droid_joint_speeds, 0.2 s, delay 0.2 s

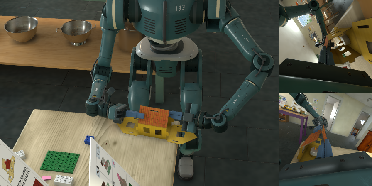R joints 11 12 -3 92 -80 75 -108, 465 -72 851, 20 98 2, 84 -18 50, 0. L joints 65 36 -93 74 -11 65 115, 442 30 847, -29 -95 -9, 66 -14 -74, 0. Torso joints 324. Camera 1718 74 1967, -78 -9 -62, -10 99 -3

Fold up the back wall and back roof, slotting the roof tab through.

[-0.03, -0.02, 0.01, 0.00, 0.00, 0.00, -0.29, 1.00, 0.00, 0.00, 0.00, 0.00, -0.01, -0.01, -0.02, 1.00, 0.000]
